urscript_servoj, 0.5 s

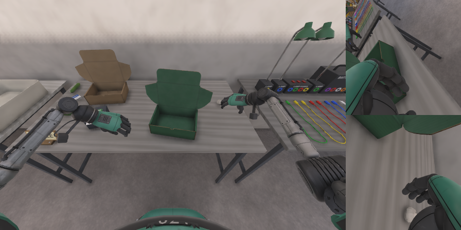R joints 41 34 -19 61 64 -58 -76, 636 -351 875, 35 -21 -91, 51 86 -1, 86, tips 15 -3 124, 21 98 125, 4 97 125, -12 97 121, -28 98 106. L joints 14 48 -11 105 85 -81 -81, 430 239 918, 25 -5 -97, 11 99 -2, 31, tips 15 -24 124, 21 -70 125, 4 -70 125, -13 -70 121, -28 -73 110. Torso joints 319. Base. Head 0 43. Camera 107 0 1377, 69 0 -72, 0 -100 0
servoj([0.7073, 0.5925, -0.3242, 1.0701, 1.1124, -1.0187, -1.3345]) # right
rq_move(27) # right
set_thumb([0.015, -0.003, 0.124]) # right
set_index([0.021, 0.098, 0.125]) # right
set_middle([0.004, 0.097, 0.125]) # right
set_ring([-0.012, 0.097, 0.121]) # right
set_little([-0.028, 0.098, 0.106]) # right
servoj([0.2516, 0.8382, -0.1874, 1.8387, 1.4833, -1.4178, -1.4128]) # left
rq_move(172) # left
set_thumb([0.015, -0.024, 0.124]) # left
set_index([0.021, -0.070, 0.125]) # left
set_middle([0.004, -0.070, 0.125]) # left
set_ring([-0.013, -0.070, 0.121]) # left
set_little([-0.028, -0.073, 0.110]) # left
set_torso([0.319])
set_base([0.000, 0.000, 0.0000])
set_head([-0.0005, 0.7504])

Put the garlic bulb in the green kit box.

servoj([0.7159, 0.5868, -0.3270, 1.0549, 1.1120, -1.0179, -1.3407]) # right
rq_move(25) # right
servoj([0.2595, 0.8339, -0.1934, 1.8292, 1.4813, -1.4197, -1.4152]) # left
set_index([0.021, -0.069, 0.125]) # left
set_middle([0.004, -0.069, 0.125]) # left
set_base([0.034, 0.000, 0.0020])
